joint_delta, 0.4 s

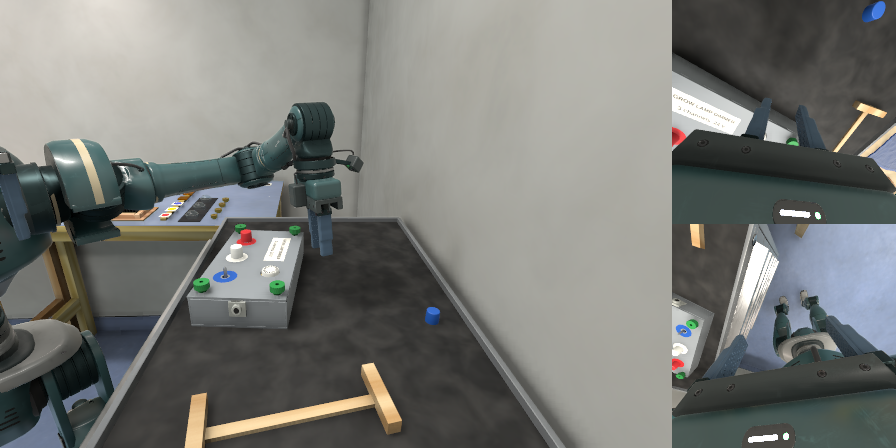R joints 126 7 -80 97 -52 98 -84, 283 52 1300, 0 0 -100, 0 -100 0, 110. L joints 53 89 -28 103 -88 108 -98, 368 488 1195, 13 1 -99, 92 -38 12, 36. Torso joints 494. Base. Camera 778 105 1457, -65 66 -37, 70 71 3

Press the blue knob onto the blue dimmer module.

R499500499500500500500500 L758290295207278550200500 B500500500
